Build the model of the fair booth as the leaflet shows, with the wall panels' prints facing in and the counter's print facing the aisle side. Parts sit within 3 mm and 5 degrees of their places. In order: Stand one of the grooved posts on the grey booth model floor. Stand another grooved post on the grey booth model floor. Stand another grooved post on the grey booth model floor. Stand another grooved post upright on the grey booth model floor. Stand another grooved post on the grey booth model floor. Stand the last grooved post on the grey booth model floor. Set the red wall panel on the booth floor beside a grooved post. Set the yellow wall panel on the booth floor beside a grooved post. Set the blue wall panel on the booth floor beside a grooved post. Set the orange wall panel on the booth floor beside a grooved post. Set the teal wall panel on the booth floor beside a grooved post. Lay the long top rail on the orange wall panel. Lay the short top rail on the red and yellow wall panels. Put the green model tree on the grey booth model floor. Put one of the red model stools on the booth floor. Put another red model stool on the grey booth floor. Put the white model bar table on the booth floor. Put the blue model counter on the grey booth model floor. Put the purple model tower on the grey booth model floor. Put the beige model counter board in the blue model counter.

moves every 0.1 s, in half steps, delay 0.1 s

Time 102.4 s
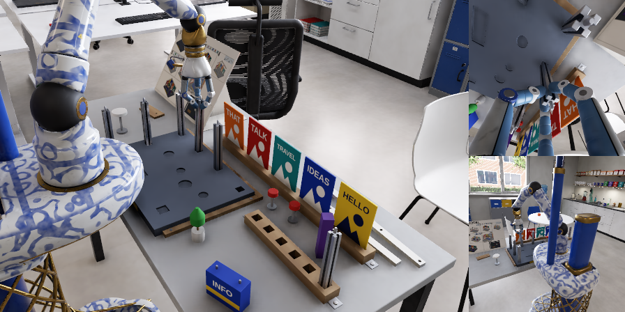C532 R475638542505599488584502554011t500490643i514504645m486504644e421531503

R502500505
R500500504
hold
R500502500
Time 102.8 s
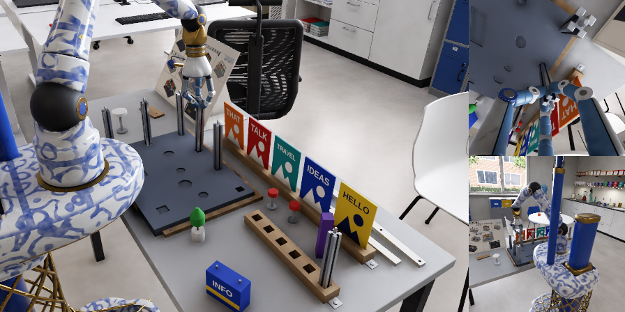C532 R475638543505599488584502554011t500490643i514504645m486504644e421532504

R500504500
R500506500
hold
hold
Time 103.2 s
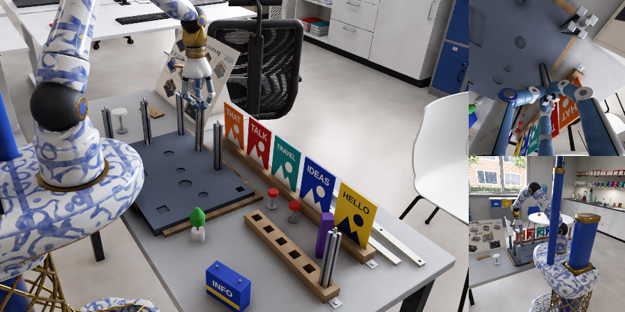C532 R475639543505599488584502554011t500490643i514504645m486504644e421532505

hold
R496500483512500498500
R494500467521500496500
R491500459524500495500
R492502466522502494500i470491480m529491481
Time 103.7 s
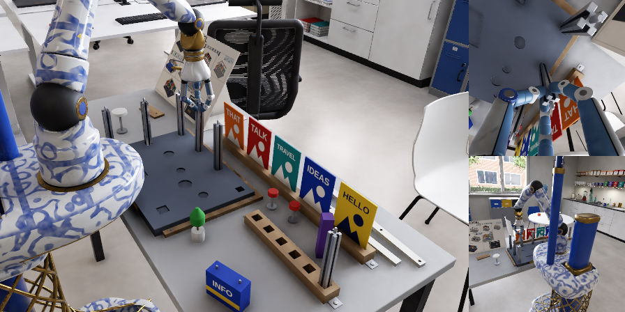C532 R474639539507600496584497554011t500490643i514504645m486504644e421528499

R495500481514502497500
R499496493504500500500
hold
hold
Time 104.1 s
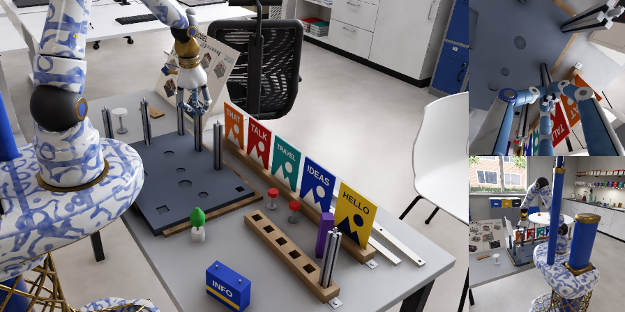C532 R473640535509599507584489552011t500490643i514504645m486504644e421524492

R500510500
R500518500
R500512500
hold
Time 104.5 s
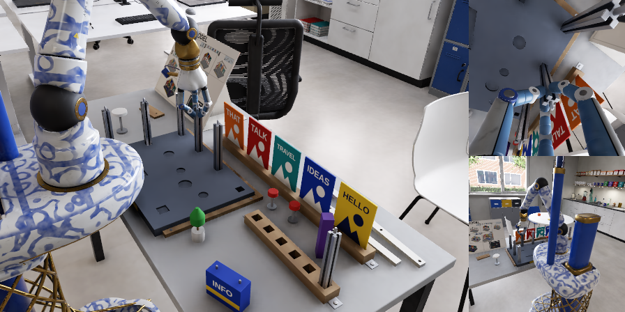C532 R473642535509599507584489553011t500490643i514504645m486504644e421525493

hold
Rt500512493m530492480
Rt500509495i477491486m523493486
Rt500503498i491497496m509498496
R500502500t500499500i500501500m499500500
Rt500499500i501501500
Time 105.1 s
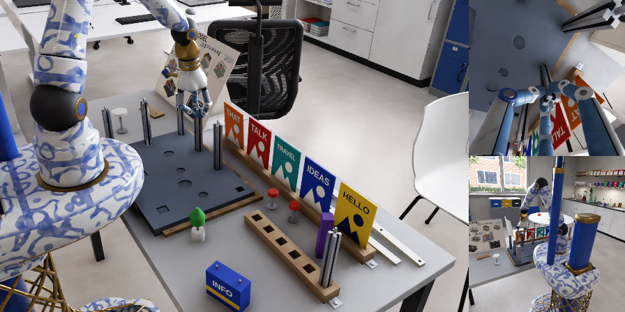C532 R473642535509599507584489553012t500489643i515504645m485504644e421525493

R500498500t500498500i501501500m499501500
R500484500t500498500i501501500m499501500
R501462498t500493501i505504500m496504500
R503434493t500488502i509508500m491509501
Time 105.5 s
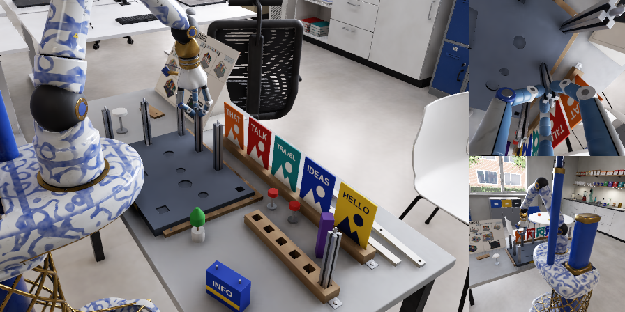C532 R473639535509599507584489553017t500487643i517505645m483505645e421524492

R509420482t500487503i508508501m492508502
R528444453497500501500t500491502i505506501m495505501
R547478422497500503500t500495502m498502501
R556496406t500497501
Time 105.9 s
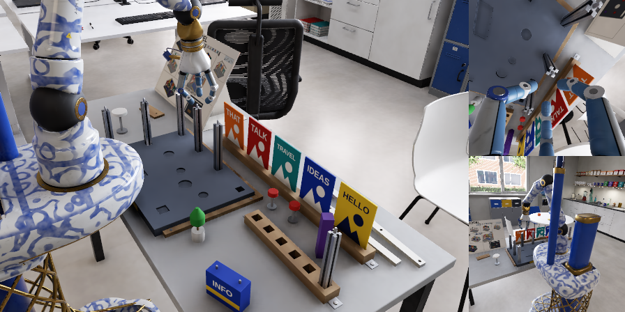C532 R478626528509599506584489553040t500473646i525513646m475513646e419519482

R557500404e515496478
R553500407497500501500m500501500
R553500407497500503500
R556500406
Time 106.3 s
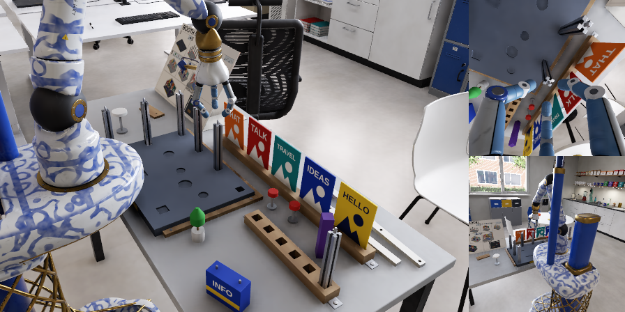C532 R490626507507600506584491553042t500471647i525514646m475514646e423518476

R556500406497500501500
R556500406
R556502406497500501500
R556500406497500501500
